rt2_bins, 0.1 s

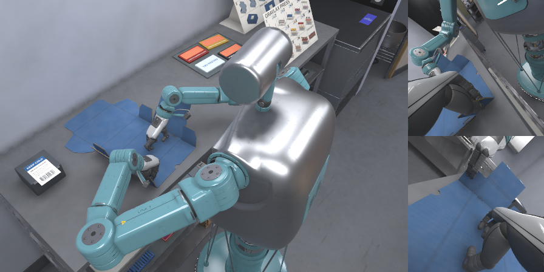R 472 -16 -1, 1 1 -100, 18 98 1, 28, tips 16 17 107, 16 77 108, 6 43 74. L 369 160 52, 9 7 -99, 0 100 7, 1, tips 15 -39 125, 21 -55 126, 4 -55 126. Base. Camera -160 666 1040, 35 -58 -73, -85 -53 2

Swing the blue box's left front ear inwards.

0 128 128 128 128 128 128 169 128 128 128 128 128 128 128 128 128 129 127 129 128 128 128 254 128 122 126 127 132 127 128 130 128 128 128 128
